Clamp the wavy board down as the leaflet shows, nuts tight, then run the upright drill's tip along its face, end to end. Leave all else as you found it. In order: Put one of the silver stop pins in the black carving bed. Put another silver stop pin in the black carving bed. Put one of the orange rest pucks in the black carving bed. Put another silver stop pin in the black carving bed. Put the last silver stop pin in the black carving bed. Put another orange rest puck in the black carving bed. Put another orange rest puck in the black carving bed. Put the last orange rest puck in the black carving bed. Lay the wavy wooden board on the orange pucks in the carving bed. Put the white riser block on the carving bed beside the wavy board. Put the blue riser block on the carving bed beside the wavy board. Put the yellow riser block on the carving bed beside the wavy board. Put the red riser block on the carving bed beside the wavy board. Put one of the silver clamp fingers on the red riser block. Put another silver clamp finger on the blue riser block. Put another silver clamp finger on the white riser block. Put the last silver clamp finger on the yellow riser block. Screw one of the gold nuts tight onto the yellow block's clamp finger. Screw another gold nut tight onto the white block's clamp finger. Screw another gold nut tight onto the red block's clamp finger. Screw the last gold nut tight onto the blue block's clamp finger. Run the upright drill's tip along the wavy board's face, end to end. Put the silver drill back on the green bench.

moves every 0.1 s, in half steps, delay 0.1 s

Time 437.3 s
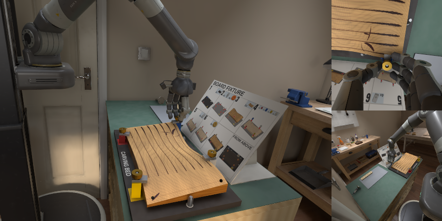C518 R520573463500600500463500593023t500477675i530520677m500523678r470521677e445444440

R500498502500606500500
R503498504500608500500t500510497i500497500m500492498r500497500
R503498504500608498500i500498500r500498500
R503498504500610498500
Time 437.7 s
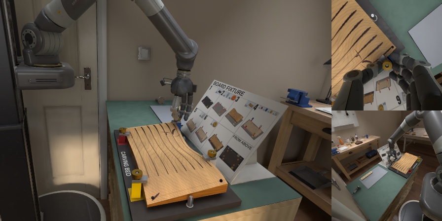C518 R520573463500600500552500585022t500477675i530518676m500523678r470518677e445442448

R502498502500610500500m500493498
R504498501500610500500t500508497m500494498
R504498501500610498500t500507498i500501500r500501500
R504498501500612498500t500506498m500495498
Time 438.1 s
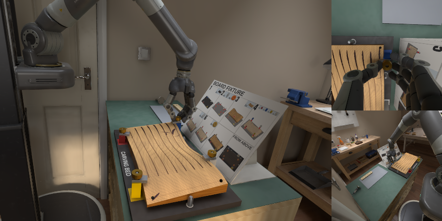C518 R520573463500600500598500518023t500477676i530517676m500523678r470517677e445440456

R504498499500614500500e501498533
R504498499500614500500i500501501
R504498499500614498500
R502498500500616498500t500508497
